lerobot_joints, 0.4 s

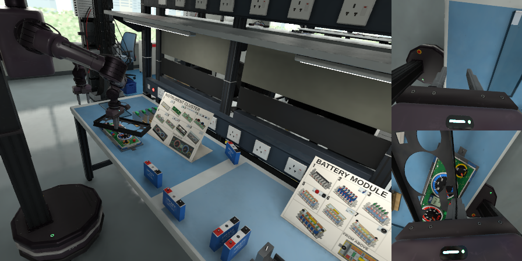R joints 67 44 -104 104 -64 -23 24, 373 -170 113, 0 0 -100, -84 -54 0, 2. L joints 64 67 -105 110 -55 -22 38, 334 294 106, 0 0 -100, 100 1 0, 48. Torso joints 857. Base. Camera -72 -1319 764, 60 64 -48, 76 -65 9
{"right_j1.pos": 67.4, "right_j2.pos": 43.8, "right_j3.pos": -104.5, "right_j4.pos": 104.4, "right_j5.pos": -63.7, "right_j6.pos": -23.3, "right_j7.pos": 24.4, "right_grip.pos": 2, "left_j1.pos": 63.8, "left_j2.pos": 66.9, "left_j3.pos": -105.0, "left_j4.pos": 110.2, "left_j5.pos": -55.3, "left_j6.pos": -22.3, "left_j7.pos": 38.2, "left_grip.pos": 44, "t1.pos": 857.0, "forward.pos": 0.0, "left.pos": 0.0, "turn_left.pos": 0.0}

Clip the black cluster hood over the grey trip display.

{"right_j1.pos": 65.0, "right_j2.pos": 38.6, "right_j3.pos": -103.1, "right_j4.pos": 103.4, "right_j5.pos": -65.2, "right_j6.pos": -25.8, "right_j7.pos": 44.2, "right_grip.pos": 0, "left_j1.pos": 63.9, "left_j2.pos": 67.1, "left_j3.pos": -104.9, "left_j4.pos": 110.4, "left_j5.pos": -55.5, "left_j6.pos": -22.3, "left_j7.pos": 38.3, "left_grip.pos": 44, "t1.pos": 855.9, "forward.pos": 0.0, "left.pos": 0.0, "turn_left.pos": 0.0}
